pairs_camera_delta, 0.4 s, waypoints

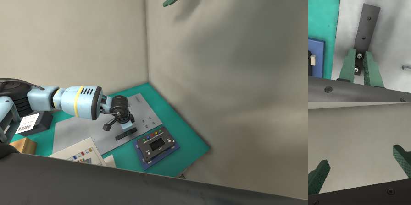R 26 -391 323, -45 -36 82, 30 80 52, 110. L -145 161 581, 0 70 71, -50 -62 61, 15. Base. Camera 1418, 0 -70 -71

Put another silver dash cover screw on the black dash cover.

R: position x=+0 y=+0 z=+0 rotation rx=-0.1 ry=+0.0 rz=+0.0 | L: position x=+0 y=+0 z=+0 rotation rx=+0.5 ry=+0.0 rz=+0.0 grip=-15 | base forward=+0 left=+0 turn_left=+0.0
